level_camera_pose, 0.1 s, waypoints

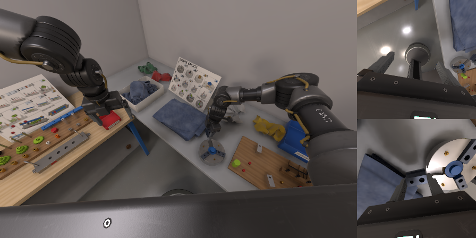R 200 661 395, 0 100 0, 18 0 -98, 52. L -259 392 293, 0 100 0, 96 0 28, 110. Base. Camera 761, 0 80 60, 100 0 0
R550665349500600500518500402052 L435598323500600500596500528110 B500500500

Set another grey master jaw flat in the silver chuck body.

R550669349500600500518500402042
